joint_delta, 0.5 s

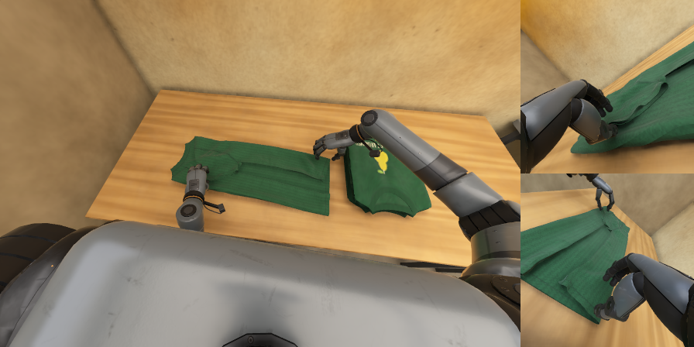R joints 34 53 -43 90 95 -65 -63, 548 -197 71, 0 1 -100, 4 100 1, 48, tips 17 14 124, 26 79 125, 6 79 125, -16 80 121. L joints -43 14 -15 111 -83 -23 98, 392 278 42, 50 17 -85, -81 -26 -52, 25, tips 17 -26 123, 25 -68 124, 6 -68 124, -14 -67 121. Torso joints 736. Base. Head 9 62. Camera 114 10 671, 46 7 -88, 16 -99 0

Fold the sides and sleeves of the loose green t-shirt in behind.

R500500500500500500500499t500500500i500501500m500500500r500501500 L470513488521488490515499t500500500i500500500m500500500r500500500
